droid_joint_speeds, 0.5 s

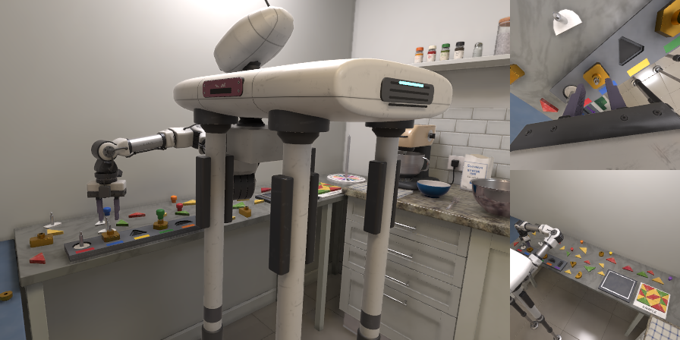R joints 18 108 -89 116 -73 83 -57, 565 288 959, 0 0 -100, -44 -90 0, 37. Torso joints 623. Base. Camera -514 539 1320, 76 -62 -19, -63 -78 2

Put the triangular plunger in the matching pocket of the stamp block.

[-0.01, -0.08, -0.08, -0.56, -0.05, 0.10, -0.50, 0.78, 0.000, 0.000, 0.000, 0.000]
